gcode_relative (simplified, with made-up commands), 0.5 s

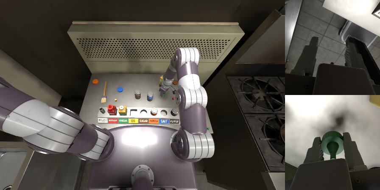R 479 -173 898, 0 0 -100, 77 -64 1, 37. L 170 456 1073, -1 -1 -100, 26 -97 1, 49. Base. Head 0 60. Camera 10 1 1693, 50 0 -87, 0 -100 0

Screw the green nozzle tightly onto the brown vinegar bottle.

T1 G91 G1 X-29.1 Y54.2 Z99.0 A0.1 B0.0 C42.5 S27.0
